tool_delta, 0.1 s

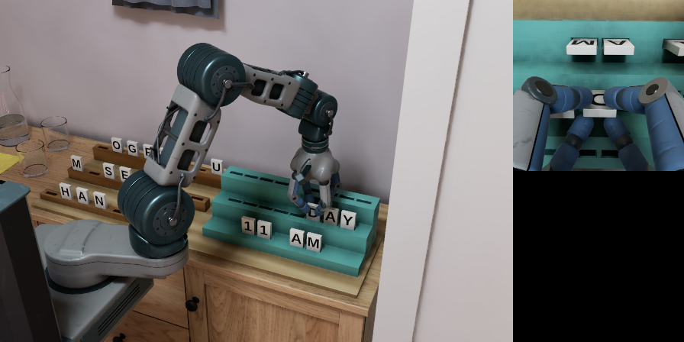R 128 790 1176, 3 100 5, -37 -4 93, 24, tips 0 -21 157, 21 0 157, 0 21 157, -21 0 157. Base. Camera 917, -1 51 86, 100 1 0

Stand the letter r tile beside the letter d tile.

R501500492500500500506t500496501i504500501m500503501r495500500
